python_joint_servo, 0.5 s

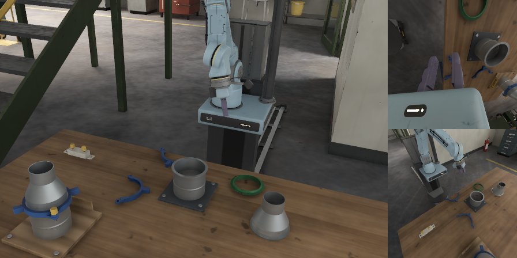R joints 6 28 23 96 -9 50 67, 601 138 199, 21 28 -94, 91 30 29, 28. Torso joints 508. Camera 1678 415 706, -83 -30 -46, -35 93 3
arm.servo_j([0.113, 0.480, 0.396, 1.669, -0.160, 0.881, 1.166])
arm.gripper.move(0.028)
torso.move(0.508)

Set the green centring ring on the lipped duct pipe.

arm.servo_j([-0.142, 0.691, 0.232, 1.556, 0.000, 0.660, 1.818])
